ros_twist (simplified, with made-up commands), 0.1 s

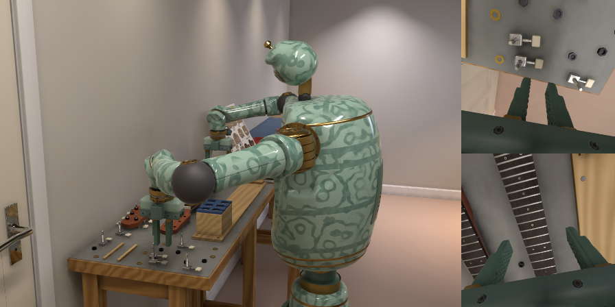R 469 -474 102, -1 0 -100, -100 3 1, 76. L 409 270 76, 0 0 -100, -100 -1 0, 22. Base. Camera -90 1447 606, 25 -94 -22, -97 -26 1

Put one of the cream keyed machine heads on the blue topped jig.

right_twist: {linear: {x: 0.000, y: 0.000, z: 0.000}, angular: {x: 0.00, y: 0.00, z: 0.00}}
right_gripper: {position: 0.076}
left_twist: {linear: {x: 0.080, y: -0.027, z: -0.019}, angular: {x: 0.00, y: 0.00, z: 0.00}}
left_gripper: {position: 0.022}
cmd_vel: {linear: {x: 0.000, y: 0.000}, angular: {z: 0.00}}
